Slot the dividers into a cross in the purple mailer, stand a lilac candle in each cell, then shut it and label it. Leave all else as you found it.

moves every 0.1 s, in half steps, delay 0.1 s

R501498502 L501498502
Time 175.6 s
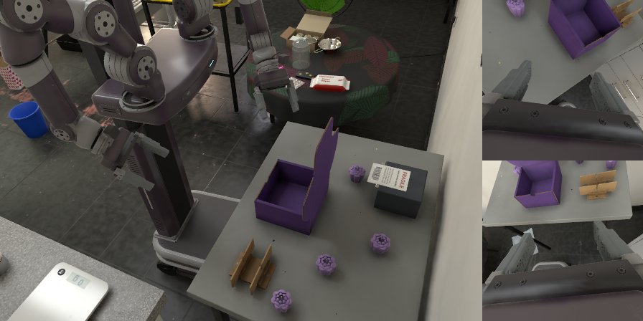C544 R432665413578561488475513404094e389561424 L512679476520568429408488463094e481575532

R501500504497494502500 L498492507497500500500
R498504507492482506500 L495482514492500499500
R497508512486464511500e519496498 L492462526482500496500
R496512515478446517460 L489440538472500493500e487478542
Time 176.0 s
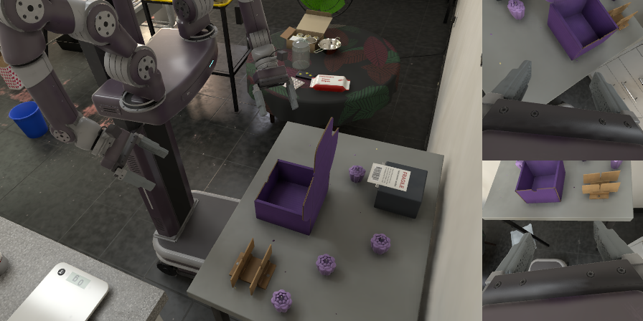C544 R432666414577563493484509402094e389561423 L512676478520565427408488464094e481574533

R493516518471432522460e520494493 L488426547468500491500e496472545
R489518516467424522476e541490494 L488424547466500491500e508472541
R486520511465420524500 L489436538471500492500e511482534
R483520508467420522500e526492498 L493454528479500496500e511486524
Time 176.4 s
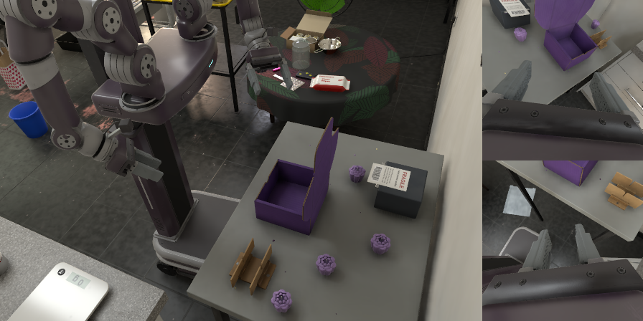C544 R430670417565575514535488407040e396559422 L508661487524546414407486466094e479569542

R478520501467418520500e539492496 L496472515488502497500
R476520495467416520500 L498490507494502499500
R474516489468416517500
R475516484469414516500
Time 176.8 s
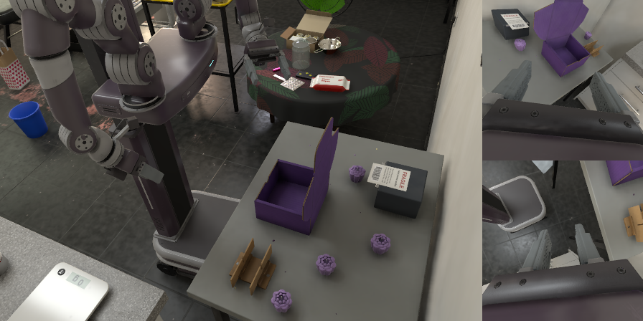C544 R425674417540588527583477450040e405558421 L507656490524539411406485468094e480567546

R477516480471414514500 L501500502
R478516474471414512500
R480514467473412510500
R484514462473412510500
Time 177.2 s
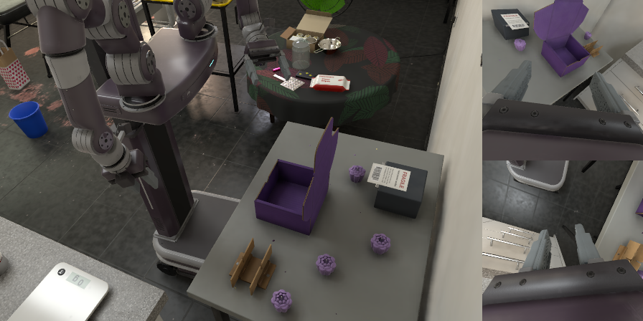C544 R420678411515596524597481516040e412557420 L508657490524539411406485468094e480567546

R489514458472412509500
R495512456473412508500
R503512450473412508500
R510512447475410506500
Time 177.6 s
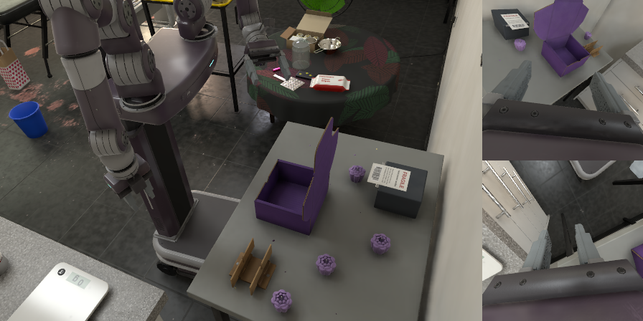C544 R418682402498600509566495575040e417558419 L508657490524539411406485468094e480567546

R520510447475410506500
R528508447475410506500
R537508450476410505500
R548508451475406504500
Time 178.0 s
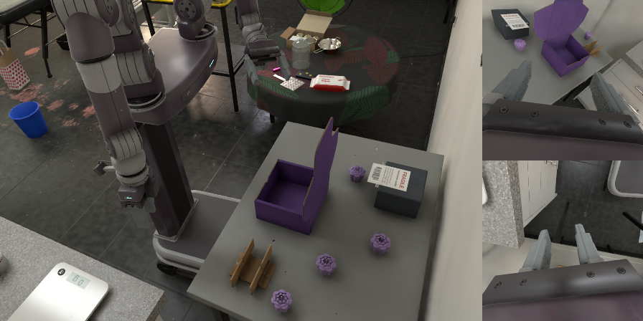C544 R423684390496599488503512599040e422561419 L508657490524539411406485468094e480567546

R560506453475404504500
R568502457474404502500
R574500462476406501500
R579500468476406501500
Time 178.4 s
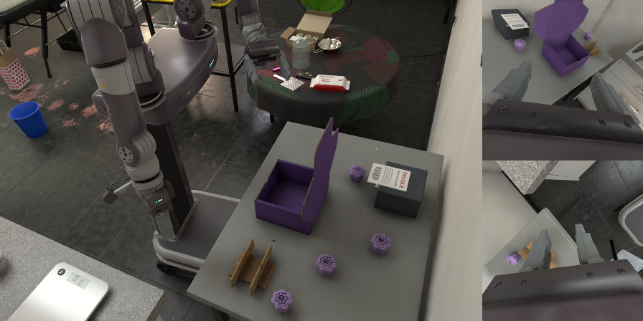C544 R437686380510595472438528574040e425567423 L508657490524539411406485468094e480567546

R583498478476406498500
R585494486478408497500
R588490497476410495500
R588488504475410494500
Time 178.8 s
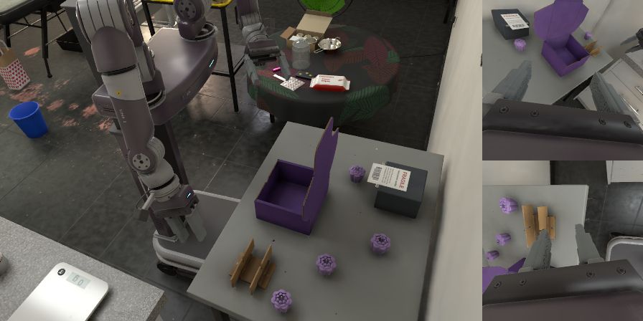C544 R455686376532590471408536512040e428571422 L508657490524539411406485468094e480567546

R584486515475410494500
R580484523477410492500
R573484530478410491500
R568482537477410490500
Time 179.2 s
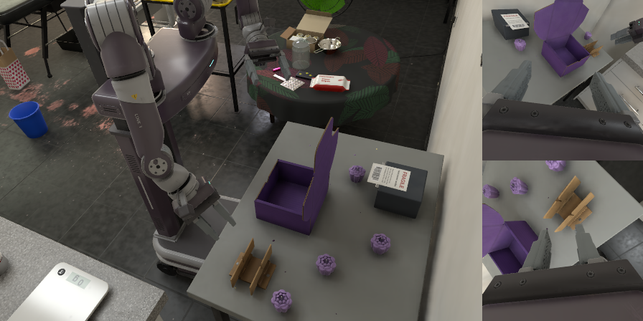C544 R473683380552584484424537446040e431574420 L508657490524539411406485468094e480567546

R560480543479410488500
R552482549479412488500
R541482552479412486500
R532482553479412486500
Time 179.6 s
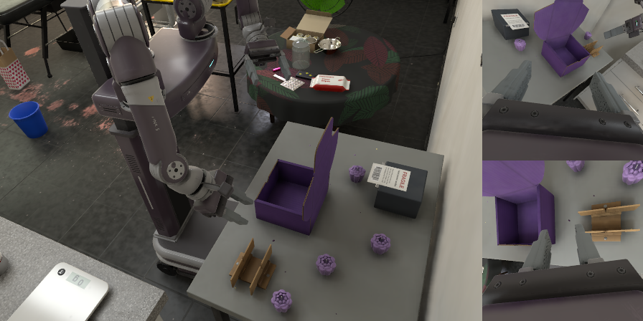C544 R485680389561579510479529406040e435576418 L508657490524539411406485468094e480567546

R522484553482412486500
R515486554483412488500
R507488552485414486500
R503488550488414487500
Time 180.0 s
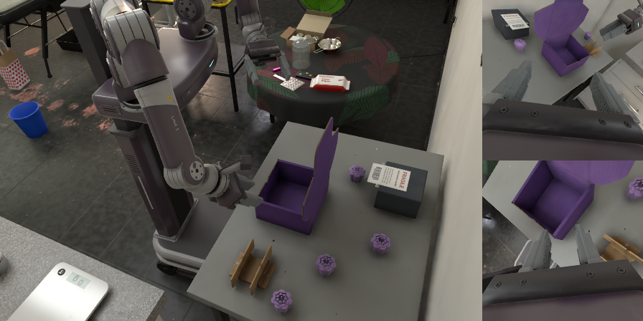C544 R490677401553576538544514411040e439579416 L508657490524539411406485468094e480567546

R496490545489416488500
R490492537490422490500
R490494530491438492500
R493496520494456495500
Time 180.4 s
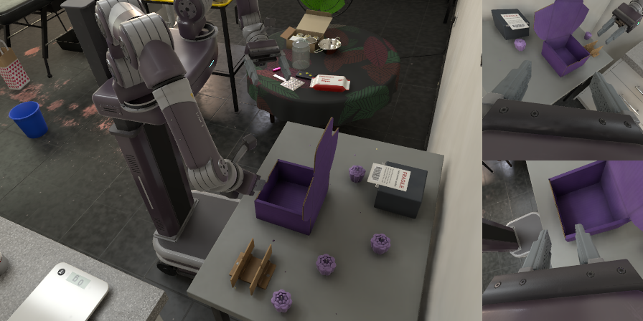C544 R489675409530576558587503451040e446581416 L508657490524539411406485468094e480567546

R494496512498476497500
hold
hold
R500498503500500500500
